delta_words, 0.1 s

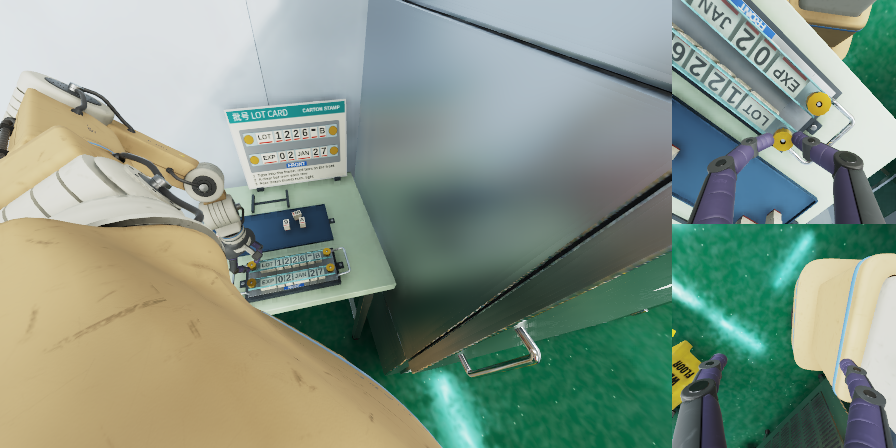R 212 921 -296, 0 100 0, -73 0 68, 126, tips 0 -74 146, 0 74 147. L -255 604 339, 0 100 0, -56 0 -83, 19, tips 0 17 145, 0 -19 146. Base. Head 43 50. Camera 1518, 0 77 64, 100 0 0

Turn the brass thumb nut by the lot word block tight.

R right 0t500500500i500500500 L right 0 cw 29 close 15t500483492i500527488
